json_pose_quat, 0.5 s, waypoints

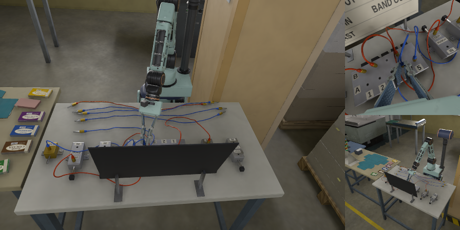R 515 -130 1010, 59 -17 -79, -24 -97 3, 11. Base. Camera 1203 -153 1809, -72 14 -68, 11 99 9
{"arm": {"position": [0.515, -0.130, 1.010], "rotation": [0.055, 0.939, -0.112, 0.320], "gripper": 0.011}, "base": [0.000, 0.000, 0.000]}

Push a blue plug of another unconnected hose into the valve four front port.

{"arm": {"position": [0.515, -0.130, 1.005], "rotation": [0.052, 0.945, -0.112, 0.303], "gripper": 0.000}}
